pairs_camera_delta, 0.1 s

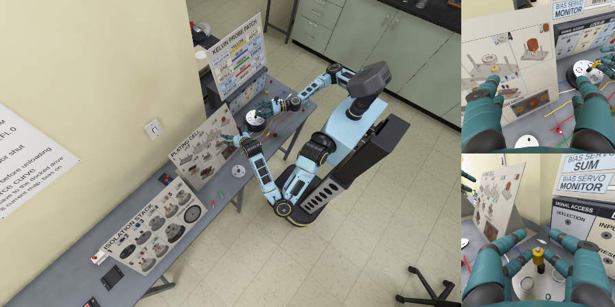R 163 -258 1341, -98 15 13, -7 -89 45, 33, tips 19 -25 131, 19 24 131, -19 15 129, -19 -15 129. L 24 -100 1174, -32 -36 88, 91 -38 18, 112, tips 19 66 131, 19 -66 131, -19 -66 131, -19 66 131. Base. Camera 2067, -1 -45 -89

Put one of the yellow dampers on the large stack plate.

R: position x=-2 y=+4 z=+0 rotation rx=-0.1 ry=-0.1 rz=+0.0 index index_x=+0 index_y=+0 index_z=+0 middle middle_x=+0 middle_y=-13 middle_z=-5 ring ring_x=+0 ring_y=+13 ring_z=-6 | L: position x=+0 y=+0 z=+0 rotation rx=+0.0 ry=+0.0 rz=+0.1 index index_x=+0 index_y=+0 index_z=+0 middle middle_x=+0 middle_y=+0 middle_z=+0 | base forward=+0 left=+0 turn_left=+0.0
